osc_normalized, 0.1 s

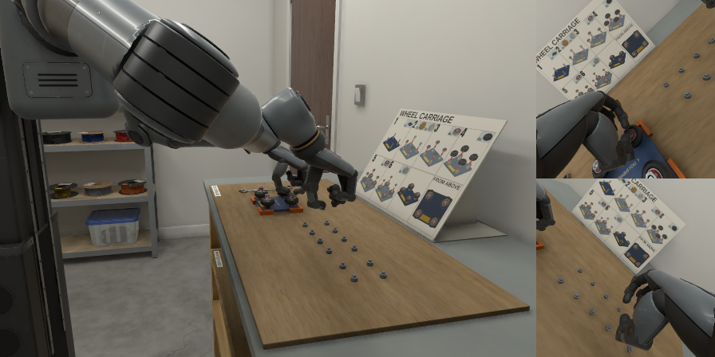R 510 -110 998, 0 0 -100, 98 19 0, 8, tips 17 29 108, 25 64 109, 6 43 75, -13 40 66. L 506 166 952, 0 1 -100, -99 11 0, 2, tips 17 -31 107, 25 -55 109, 6 -44 75, -13 -40 66. Base. Camera 243 -835 1243, 19 95 -23, 98 -19 0

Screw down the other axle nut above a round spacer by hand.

[0.000, 0.000, 0.000, 0.000, 0.000, 0.000, 0.82, 0.000, 0.000, 0.000, 0.000, 0.000, 0.000, 0.000, 0.000, 0.000, 0.000, 0.000, 0.000, 0.000, 0.000, 0.000, 0.000, 0.000, -0.006, 1.00, 0.000, 0.000, 0.000, 0.000, 0.000, 0.000, 0.000, 0.000, -0.006, 0.000, 0.000, -0.007, 0.000, 0.000, 0.000]
